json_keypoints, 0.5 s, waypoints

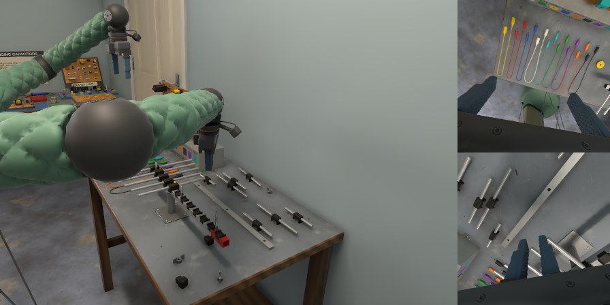R 790 110 149, 3 16 -99, -25 -95 -16, 18. L 492 536 367, 0 0 -100, 47 -88 0, 110. Camera 674 -834 577, 17 91 -38, 98 -17 3
{"right": {"points": [785.4, 90.4, 267.3, 794.2, 127.6, 152.0, 784.8, 91.8, 145.9]}, "left": {"points": [492.4, 535.8, 487.2, 522.5, 478.7, 366.9, 461.8, 593.7, 367.4]}}

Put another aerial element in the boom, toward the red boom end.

{"right": {"points": [857.2, 173.9, 208.8, 878.8, 191.7, 90.2, 846.1, 164.5, 87.8]}, "left": {"points": [491.1, 534.6, 488.2, 521.3, 477.4, 368.0, 460.7, 592.4, 368.4]}}
